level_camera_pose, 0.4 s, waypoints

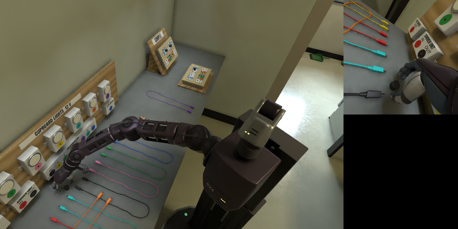R -400 999 494, 0 100 0, -77 0 -63, 38, tips 12 14 104, 20 64 105, 5 65 105, -8 34 55, -18 33 50. Base. Camera 1026, 7 70 71, 99 -10 0
R400750373500600500423500437038t500500500i500500500m500500500r500500500l500500500 B500500500

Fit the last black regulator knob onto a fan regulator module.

R400752373500600500423500437012t500514500i500488500m500486500
